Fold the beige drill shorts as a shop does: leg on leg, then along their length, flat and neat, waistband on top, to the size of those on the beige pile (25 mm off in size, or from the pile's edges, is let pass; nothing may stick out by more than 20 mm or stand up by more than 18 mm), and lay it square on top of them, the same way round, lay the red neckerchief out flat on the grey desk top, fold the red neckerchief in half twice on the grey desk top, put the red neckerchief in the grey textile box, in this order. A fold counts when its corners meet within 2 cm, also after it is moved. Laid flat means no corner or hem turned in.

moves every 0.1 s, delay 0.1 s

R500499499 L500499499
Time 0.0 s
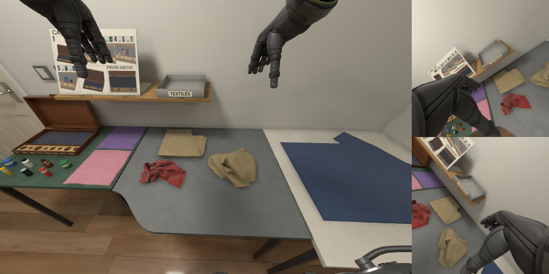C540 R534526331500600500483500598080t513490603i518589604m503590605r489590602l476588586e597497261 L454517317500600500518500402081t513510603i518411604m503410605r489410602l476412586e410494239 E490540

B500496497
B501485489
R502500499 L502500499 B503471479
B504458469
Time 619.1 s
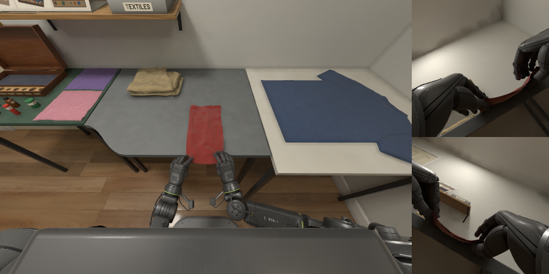C554 R513631315467534588500407536012t512527604i518552606m503552605r489552602l477554592e596617246 L486631314535535587499593463000t514467606i521457606m501459607r489461602l476460591e451620199 E500554

R491500491
R495499488
R497499486
R499499490
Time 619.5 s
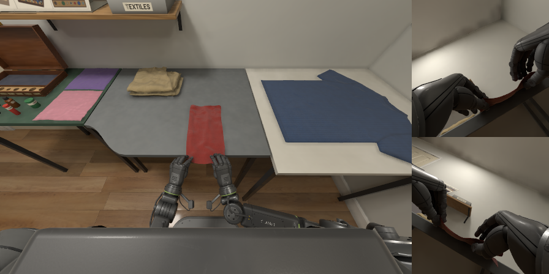C554 R510631312467534588500407536012t512527604i518552606m503552605r489552602l477554592e594618245 L486631314535535587499593463000t514467606i521457606m501459607r489461602l476460591e451620199 E500554

hold
R500500498
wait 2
Rt500502500i500498499m500497500r500498500l500498500
Ri500497499m500499500r500494500l500494500
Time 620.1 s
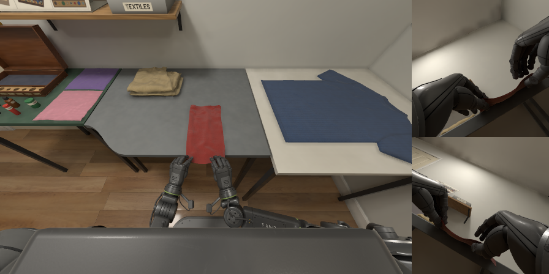C554 R510631310467534588500407536012t512527604i518551606m503552605r489552602l477554592e594618244 L486631314535535587499593463000t514467606i521457606m501459607r489461602l476460591e451620199 E500554

Rt501508498i500495498m500498499r500494500l500494500
Rt501500500i500501500m500499500r500499500l500499500
Rt501505499i500499500m500498500r500498500l500498500
Rt501510497i500496499m500497499
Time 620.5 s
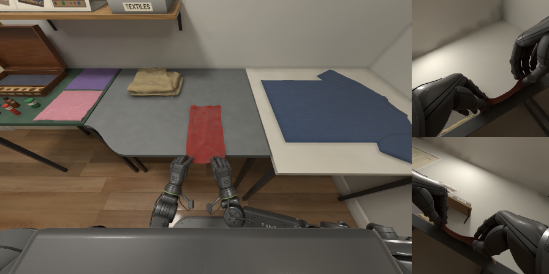C554 R510631310467534588500407536006t513531603i518549604m503550605r489547602l477549592e594618244 L486631314535535587499593463000t514467606i521457606m501459607r489461602l476460591e451620199 E500554

Rt499499501i500500501m500500501r500502500l500503500
Rt499498500i500501500m500499500r500499500l500499500
Rt500503499i500498499m500498499r500497500l500497500
Rt500497501i500501500m500501500r500502500l500501500
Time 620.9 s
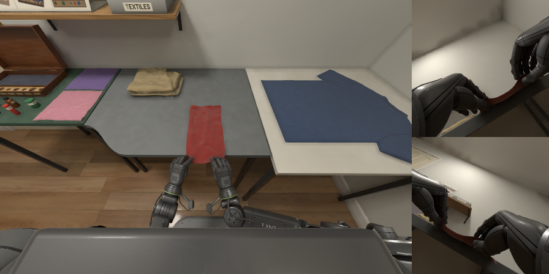C554 R510631310467534588500407536002t513533603i518548605m503548605r489547602l477548592e594618244 L486631314535535587499593463000t514467606i521457606m501459607r489461602l476460591e451620199 E500554

Ri500502501l500504500
hold
hold
hold
hold
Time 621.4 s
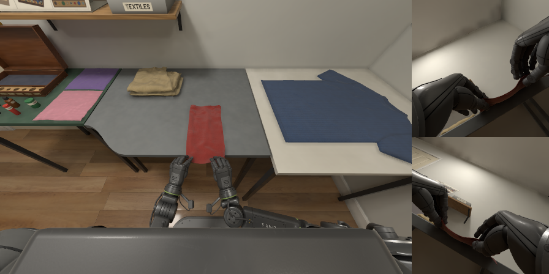C554 R510631310467534588500407536007t513530604i518549605m503549605r489549602l477551592e594618244 L486631314535535587499593463000t514467606i521457606m501459607r489461602l476460591e451620199 E500554

R502500500
R505500500
R507500499
R508500499
R509500499
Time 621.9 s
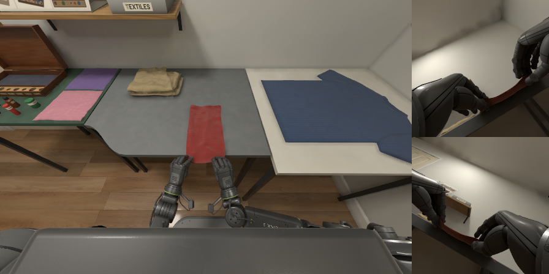C554 R511631310467534588500407536007t513530604i518549605m503549605r489549602l477551592e595618244 L486631314535535587499593463000t514467606i521457606m501459607r489461602l476460591e451620199 E500554

R509500500
R510500500
R510500500
R510499499
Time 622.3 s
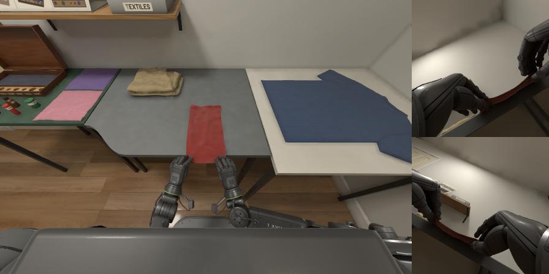C554 R515631310467534588500407536007t513530604i518549605m503549605r489549602l477551592e599615243 L486631314535535587499593463000t514467606i521457606m501459607r489461602l476460591e451620199 E500554

R510499499
R509500500
R509500500
R508500500
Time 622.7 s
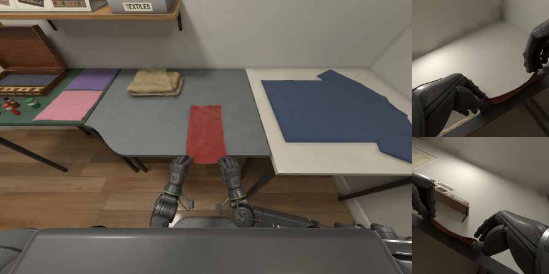C554 R518631310467534588500407536007t513530604i518549605m503549605r489549602l477551592e601614243 L486631314535535587499593463000t514467606i521457606m501459607r489461602l476460591e451620199 E500554

R507500499
R504500499
hold
hold
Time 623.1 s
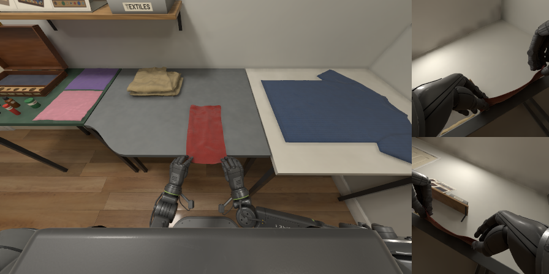C554 R521631310467534588500407536007t513530604i518549605m503549605r489549602l477551592e603613243 L486631314535535587499593463000t514467606i521457606m501459607r489461602l476460591e451620199 E500554

R500500500500499500500
hold
hold
Rt500497500i500503500m500503500r500503500l500503500
R499500500t500491500i500508500m500508500r500508500l500508500
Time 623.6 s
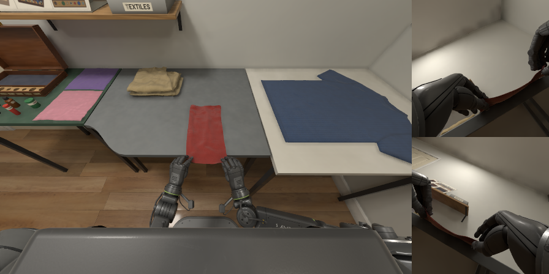C554 R521632310466534588500407536007t513530604i518549605m503549605r489549602l477551592e603612243 L486631314535535587499593463000t514467606i521457606m501459607r489461602l476460591e451620199 E500554

R499501500t500486500i500513500m500512500r500513500l501510500
R499501499t500487500i500512500m500512500r501510500l500510500
R499502499r500508500l500508499
R499502499r500504500
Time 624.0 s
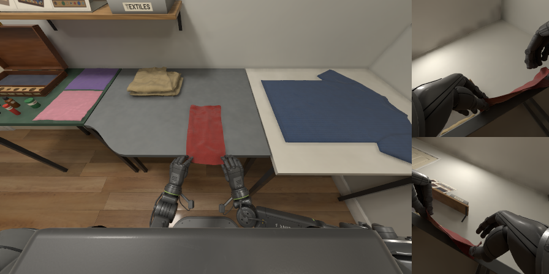C554 R521632310466534588500407536034t513516605i518563605m503562605r490562602l477563592e603612243 L486631314535535587499593463000t514467606i521457606m501459607r489461602l476460591e451620199 E500554

R499502499t500499500l500503500
hold
R499501500
R499502500
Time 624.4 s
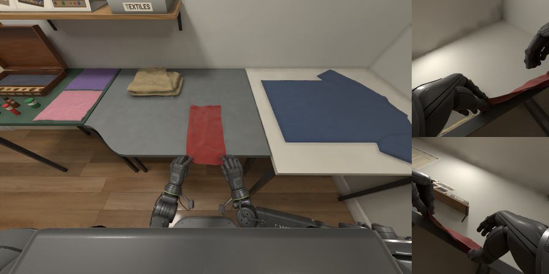C554 R520633310466534588500407536038t513514604i518564605m503564605r489565602l477567592e603613243 L486631314535535587499593463000t514467606i521457606m501459607r489461602l476460591e451620199 E500554

hold
R499501499
hold
hold
hold
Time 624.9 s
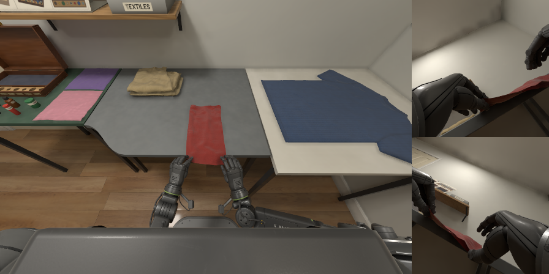C554 R520633310466534588500407536038t513514604i518565605m503564605r489565602l477567592e602613243 L486631314535535587499593463000t514467606i521457606m501459607r489461602l476460591e451620199 E500554

hold
R499500505
R498500510
R498500513
R498500513
R498500511500501500500
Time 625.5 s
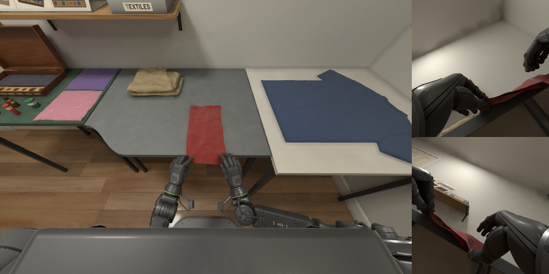C554 R520633313466534588500407536038t513514604i518565605m503564605r489565602l477567592e601613244 L486631314535535587499593463000t514467606i521457606m501459607r489461602l476460591e451620199 E500554

R498500509
R499499506
R499498503
R500495501
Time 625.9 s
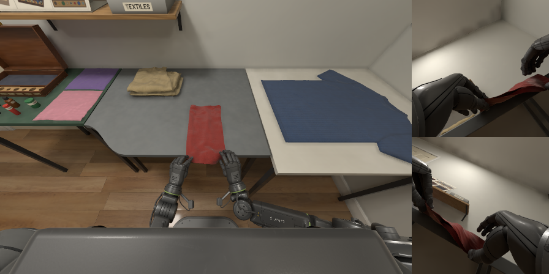C554 R519633316467534588501407536038t513514604i518565605m503564605r489565602l477567592e600614245 L486631314535535587499593463000t514467606i521457606m501459607r489461602l476460591e451620199 E500554

R500492499
hold
hold
hold
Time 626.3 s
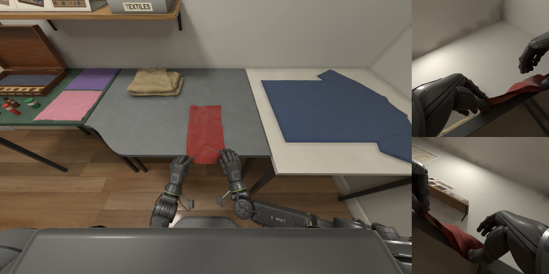C554 R519631316467534588501407536038t513514604i518565605m503564605r489565602l477567592e601614245 L486631314535535587499593463000t514467606i521457606m501459607r489461602l476460591e451620199 E500554

hold
R499499494
R499499488
R500500483
R500500482
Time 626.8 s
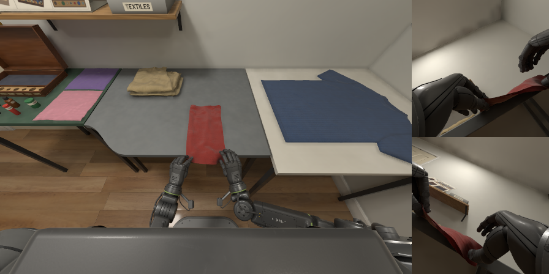C554 R519631314467534588501407536038t513514604i518565605m503564605r489565602l477567592e601613244 L486631314535535587499593463000t514467606i521457606m501459607r489461602l476460591e451620199 E500554

R500500482501499500500
R499500484
R499499489
hold
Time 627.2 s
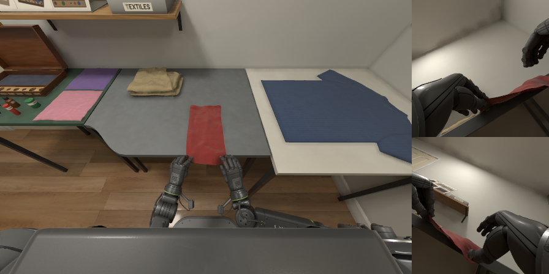C554 R519631309466534588500407536038t513514604i518565605m503565605r489565602l477567592e602613242 L486631314535535587499593463000t514467606i521457606m501459607r489461602l476460591e451620199 E500554

R500500498
hold
hold
R499501500t500497500i500503500m500503500r500503500l500502500
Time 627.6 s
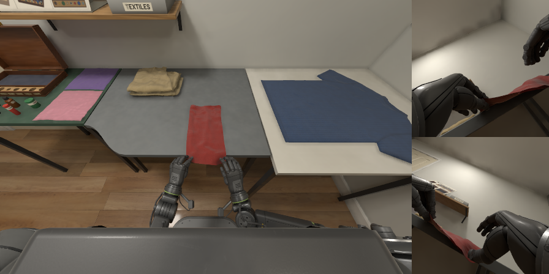C554 R519631307466533588500407536038t513514604i518565605m503564605r489565602l477567592e602613241 L486631314535535587499593463000t514467606i521457606m501459607r489461602l476460591e451620199 E500554

R499502500t500492500i500508500m500508500r500508500l500508500
R499504499t500487500i500513500m500513500r500513500l500512498
R500504499499500499500t500488500i500512500m500512500r500512500l500510497
R500505499
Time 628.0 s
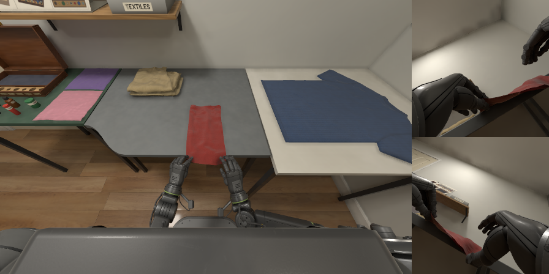C554 R519633307466534588500407536062t513502605i518577605m503577605r489577602l476579590e602613241 L486631314535535587499593463000t514467606i521457606m501459607r489461602l476460591e451620199 E500554

R500505500
R500506500l500502499
R500505500
R500505499
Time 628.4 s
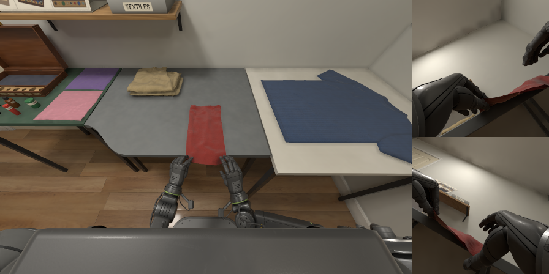C554 R519635307466534588500407536068t513499605i518580605m503580605r489580602l477578590e602614241 L486631314535535587499593463000t514467606i521457606m501459607r489461602l476460591e451620199 E500554

R499505499
R499505499
R499504500
R500503500
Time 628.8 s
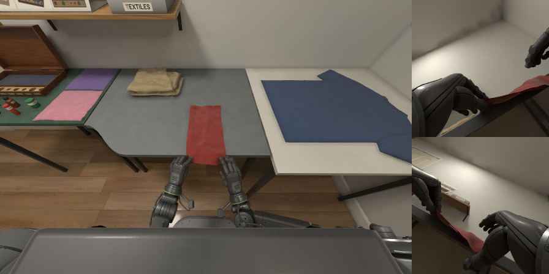C554 R519636307466534588500407536068t513499605i518580605m503580605r489580602l477578590e601614241 L486631314535535587499593463000t514467606i521457606m501459607r489461602l476460591e451620199 E500554

hold
hold
hold
R499499505
R499499511
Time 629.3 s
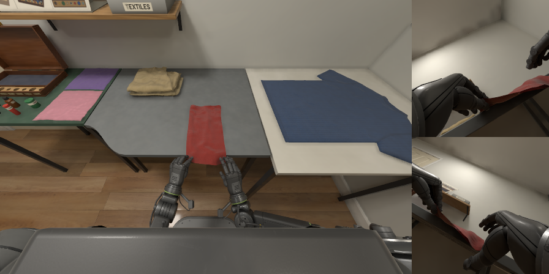C554 R519637307466535588500407537068t513499605i518580605m503580605r489580602l477578590e601614241 L486631314535535587499593463000t514467606i521457606m501459607r489461602l476460591e451620199 E500554

R500499515
R500500516
R500499515
R499499515
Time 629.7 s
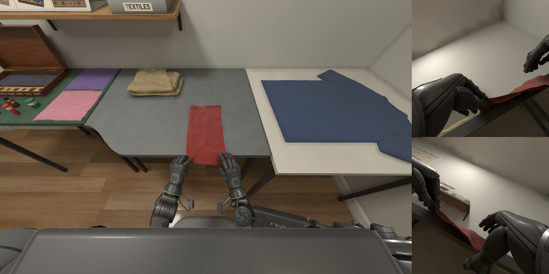C554 R519637312466534588500407536068t513499605i518580605m503580605r489580602l477578590e600614243 L486631314535535587499593463000t514467606i521457606m501459607r489461602l476460591e451620199 E500554

R500500515500501501500
R500500515
R500499510
hold
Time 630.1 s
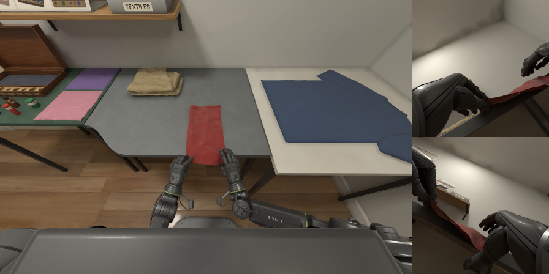C554 R519637318466534588501407536068t513499605i518580605m503580605r489580602l477578590e599615246 L486631314535535587499593463000t514467606i521457606m501459607r489461602l476460591e451620199 E500554

hold
hold
R499499499t500503500i500497500m500497500r500498500l500497501
R499498499t500508500i500492500m500492500r500492500l500491501
R500497499t500512500i500488500m500488500r500488500l499488501
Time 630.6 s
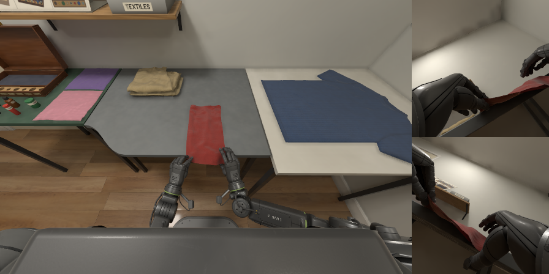C554 R519636318466534588501407536061t513502605i518576605m503576605r489577602l477573592e599615246 L486631314535535587499593463000t514467606i521457606m501459607r489461602l476460591e451620199 E500554

R500496498t500512500i500488500m500488500r500488500l499490500
R500496498t500511500i500488500m500488500r500488500l500496500
R500495498t500510500i500495500m500495500r500495500l500496500
R500495498500499499500t500503500i500495500m500495500r500495500
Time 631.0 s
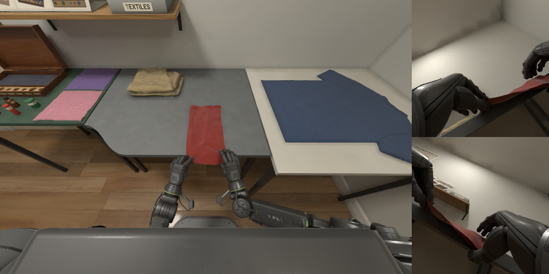C554 R519635318466534588501407537035t513515605i518563605m503563605r489563602l477564592e599615246 L486631314535535587499593463000t514467606i521457606m501459607r489461602l476460591e451620199 E500554

R499495498t500503500i500497500m500496500r500496500
R499495498m500499500r500493500l500495500
R499495498501500500500t501509498i500495499m500498499r500494500l500494500
R500495498t500502500i500499500m500499500r500499500l500499500
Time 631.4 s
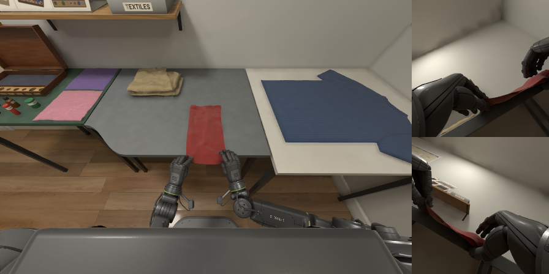C554 R519633317466534588500407536025t513521604i518558605m503559605r489556602l477558592e600614246 L486631314535535587499593463000t514467606i521457606m501459607r489461602l476460591e451620199 E500554

R500495498r500503500l500503500
R500495498e502498503
R499496498
R499496498
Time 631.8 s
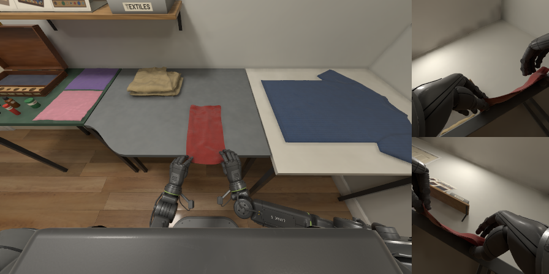C554 R519632317466534588500407536025t513521605i518558605m503558605r489559602l476560592e601614246 L486631314535535587499593463000t514467606i521457606m501459607r489461602l476460591e451620199 E500554

hold
R500498499
hold
hold
hold
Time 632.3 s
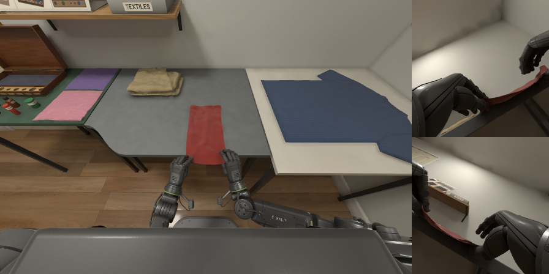C554 R519631316466534588500407536025t513521605i518558605m503558605r489559602l476561592e601613246 L486631314535535587499593463000t514467606i521457606m501459607r489461602l476460591e451620199 E500554

R500499498
R500499496
R500500495
R500500495
R500500496
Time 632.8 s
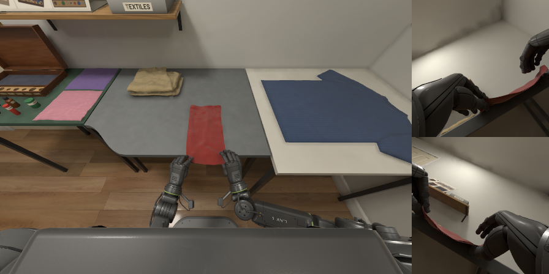C554 R519631315466534588500407536025t513521605i518558605m503558605r489559602l476561592e601613246 L486631314535535587499593463000t514467606i521457606m501459607r489461602l476460591e451620199 E500554

hold
hold
hold
Rt500504500i500497500m500497500r500496500l500497500
Rt500506500i500495500m500495500r500494500l500495500
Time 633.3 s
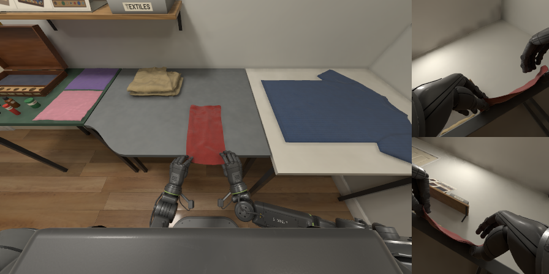C554 R520631315466534588500407536024t513521605i518558605m503558605r489558602l476560592e602613245 L486631314535535587499593463000t514467606i521457606m501459607r489461602l476460591e451620199 E500554

Ri500495500m500495500r500494500l500495500
Rt500505500i500495500m500495500r500494500l501494500
Rt500505500i500495500m500495500r500494500l501494500
Rt500505500i500494500m500495500r500494500l500494500
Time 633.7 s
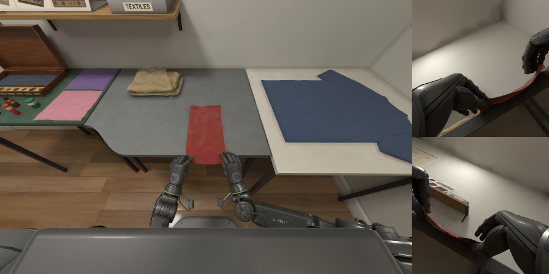C554 R520631315466534588500407536012t513527605i518552606m503552605r489551603l477554592e602613245 L486631314535535587499593463000t514467606i521457606m501459607r489461602l476460591e451620199 E500554

Rt500505500i500494500m500495500r500494500l500494499
Rt500505500i500494500m500494500r500494500l500494499
Rt500505500i500494500m500494500r500494499l500494500
Rt500506500i500494499m500494500r500494499
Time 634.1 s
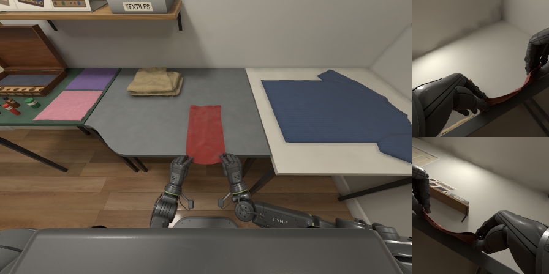C554 R520631315466534588500407536000t513532605i518545606m503545606r489544603l477546591e602613245 L486631314535535587499593463000t514467606i521457606m501459607r489461602l476460591e451620199 E500554

Rt500507499i500493498m500493499l500495500
Rt500509498i499494498m501496498
Rt501517494i498490496m501494496
Rt502525490i498486494m501492496
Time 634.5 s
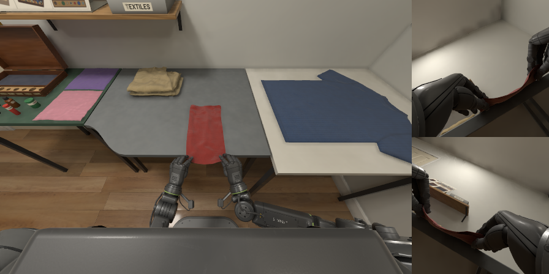C554 R520631315466534588500407536000t513532606i518543606m503543607r489539602l476540592e602613245 L486631314535535587499593463000t514467606i521457606m501459607r489461602l476460591e451620199 E500554

Rt502527488i498485493m501492496
Ri500484493
hold
hold
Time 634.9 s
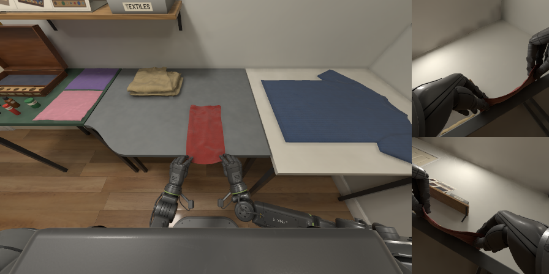C554 R520631315466534588500407536000t513534606i517544606m504542606r489539602l476540592e602613245 L486631314535535587499593463000t514467606i521457606m501459607r489461602l476460591e451620199 E500554

R500492503498500500500 L500492503499500500500
R499485506497500500500 L499485507498500500500
R499480510496500500500 L499479510497500499500
R499479512496500501500 L499478512496500499500
R499478514494500501500 L500477514495500499500
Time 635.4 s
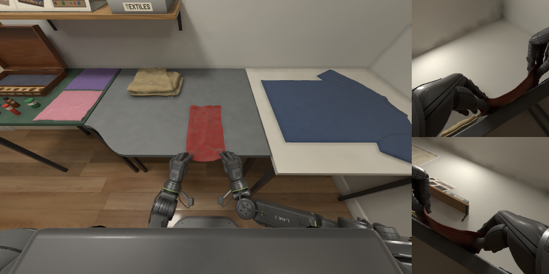C554 R520627316466536587500408539000t512534606i517544606m504542606r489539602l476540592e603612246 L486627316535536586499592461000t514467606i521457606m501459607r489461602l476460591e450620200 E500554

R500477516493500500500 L500477516493500500500
R500477519491500500500 L499476519491500500500
R500477521490500500500 L499477522489500500500
R499476524488500500500 L499477524488500500500
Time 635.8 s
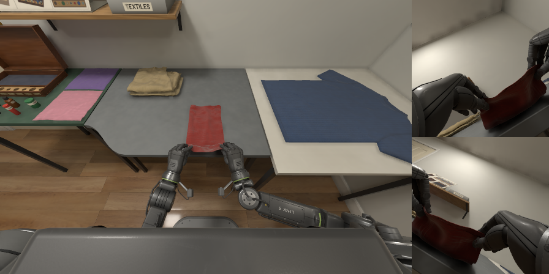C554 R520619323466545583501412548000t513534606i517544606m504542606r489539602l476540592e604610249 L486619322535545582500588452000t514467606i521457606m501459607r489461602l476460591e446624207 E500554

R499477526487500500500 L500477526487500500500
R500477527486500500500e501489528 L500478527486500500500
R500478528485500500500e500487532 L500479528485500500500e488510552
R500479529484500500500e499484536 L500479529484500500500e482507562
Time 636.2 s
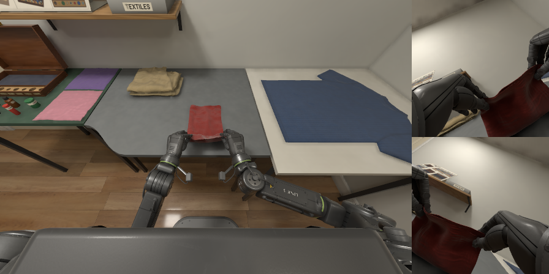C554 R520612331466556576501420560000t513534606i517544606m504542606r489539602l476540592e604608255 L486612330535556575500580441000t514466606i521457606m501460607r489461602l476460591e443627217 E500554

R499479531483500500500 L499479531483500500500e478502571
R499481532482500500500 L498480533482499500500e483497573
R499483533482500500500 L498483534482499500500e487491573
R500487533482500500500 L500487533482500500500e489486569
